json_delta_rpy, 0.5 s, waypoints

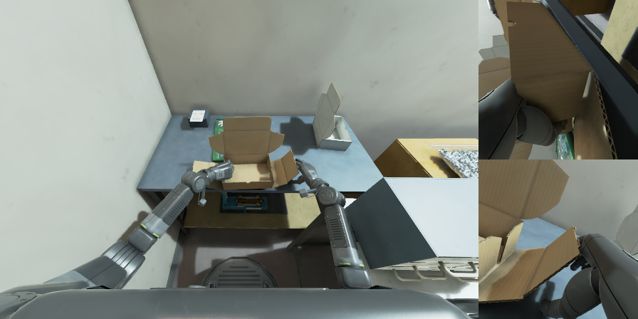R 508 -252 39, 49 33 -81, 86 0 51, 60, tips 15 9 124, 21 85 126, 4 85 125, -13 85 122, -27 87 109. L 536 70 29, 80 4 -60, -5 100 0, 0, tips 17 -44 121, 21 -57 125, 4 -56 124, -13 -55 123, -28 -56 109. Base. Head 0 50. Camera 66 -1 664, 64 0 -77, 0 -100 0

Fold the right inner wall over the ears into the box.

{"right": {"position": {"x": 0.4, "y": 38.0, "z": 23.5}, "rotation": {"roll": 0.7, "pitch": -3.2, "yaw": 7.5}, "thumb": {"thumb_x": 0.1, "thumb_y": -0.8, "thumb_z": 0.0}, "index": {"index_x": 0.1, "index_y": -0.2, "index_z": 0.0}, "middle": {"middle_x": 0.0, "middle_y": 0.5, "middle_z": 0.2}, "ring": {"ring_x": -0.1, "ring_y": 0.4, "ring_z": 0.0}, "little": {"little_x": -0.1, "little_y": -0.1, "little_z": 0.0}}, "left": {"position": {"x": -1.4, "y": 0.9, "z": -6.5}, "rotation": {"roll": 0.1, "pitch": -0.9, "yaw": -0.3}, "thumb": {"thumb_x": 2.5, "thumb_y": -19.5, "thumb_z": -9.6}, "index": {"index_x": -0.9, "index_y": 15.6, "index_z": -7.0}, "middle": {"middle_x": 0.4, "middle_y": 3.6, "middle_z": -1.8}, "ring": {"ring_x": -0.5, "ring_y": 0.8, "ring_z": -0.4}, "little": {"little_x": -0.1, "little_y": 1.3, "little_z": 0.0}}, "base": {"forward": 0.0, "left": 0.1, "turn_left": 0.0}}
